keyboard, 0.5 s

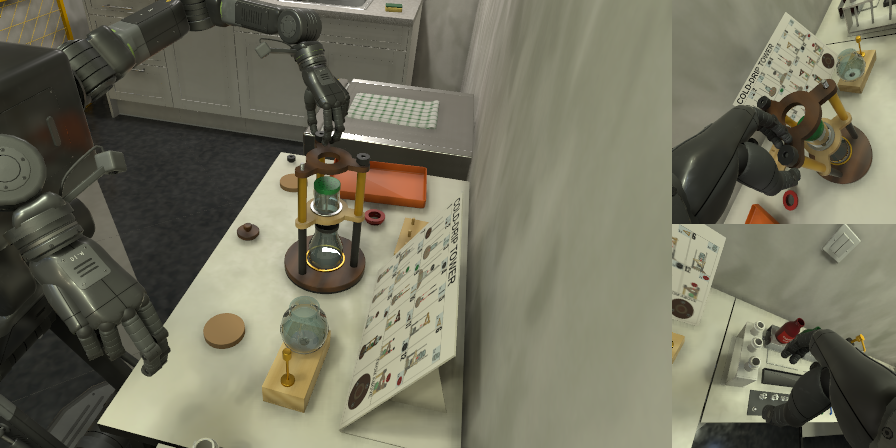R -220 461 364, 0 100 0, 83 0 -55, 69, tips 16 5 124, 21 90 125, 4 89 125, -10 40 66, -21 39 60. L -11 485 948, -1 100 1, -62 -1 79, 35, tips 15 -22 125, 24 -71 126, 6 -72 126, -10 -41 65, -22 -39 59. Base. Camera 803, 3 61 79, 100 -4 0

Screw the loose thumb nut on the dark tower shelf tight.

R> x1 L> a1 f1 q46 x1
